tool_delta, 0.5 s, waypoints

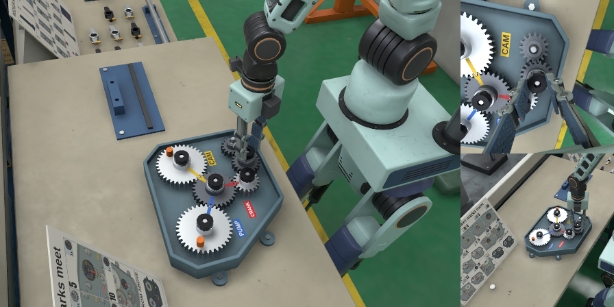R 90 727 653, 0 100 0, 71 -1 70, 31. Base. Camera 828, 5 75 65, 100 -7 0

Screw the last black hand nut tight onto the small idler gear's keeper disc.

R500500500500500500515
